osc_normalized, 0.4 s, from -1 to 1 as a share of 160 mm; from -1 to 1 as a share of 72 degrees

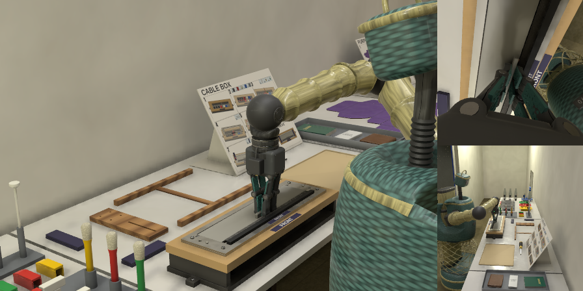R 447 36 97, -1 0 -100, -96 -27 1, 7. Base. Camera -621 964 698, 77 -57 -30, -60 -80 -2

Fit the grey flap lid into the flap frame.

[0.007, 0.001, 0.001, -0.006, -0.001, 0.000, 0.60, 0.000, 0.000, 0.000]
